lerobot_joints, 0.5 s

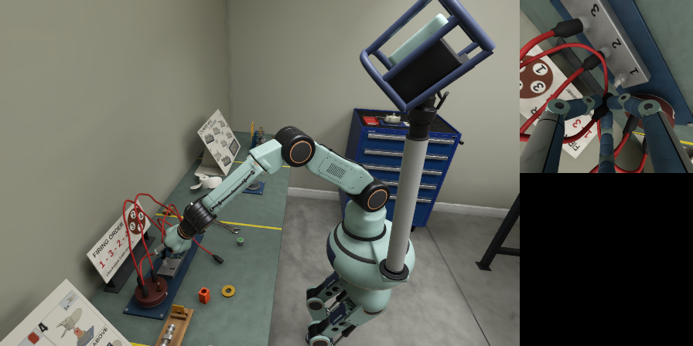R joints -24 43 79 -53 29 -43, 679 209 113, 60 -12 -79, -21 93 -30, 13, tips 0 -15 145, 9 4 142, -15 10 146. Torso joints 286. Base. Camera 310 907 857, 6 -86 -50, -100 -8 2
{"j1.pos": -23.9, "j2.pos": 42.6, "j3.pos": 79.5, "j4.pos": -53.0, "j5.pos": 29.5, "j6.pos": -42.9, "grip.pos": 9, "thumb_x.pos": 0.0, "thumb_y.pos": -15.4, "thumb_z.pos": 144.7, "index_x.pos": 9.0, "index_y.pos": 4.1, "index_z.pos": 142.0, "middle_x.pos": -14.9, "middle_y.pos": 9.6, "middle_z.pos": 145.6, "t1.pos": 286.1, "forward.pos": 0.0, "left.pos": 0.0, "turn_left.pos": 0.0}

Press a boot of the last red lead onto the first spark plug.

{"j1.pos": -23.7, "j2.pos": 44.6, "j3.pos": 75.0, "j4.pos": -43.1, "j5.pos": 34.1, "j6.pos": -53.3, "grip.pos": 0, "thumb_x.pos": -1.0, "thumb_y.pos": -4.8, "thumb_z.pos": 139.2, "index_x.pos": 8.6, "index_y.pos": 4.4, "index_z.pos": 141.9, "middle_x.pos": -2.8, "middle_y.pos": -3.5, "middle_z.pos": 137.5, "t1.pos": 286.1, "forward.pos": 0.2, "left.pos": 0.1, "turn_left.pos": 0.0}
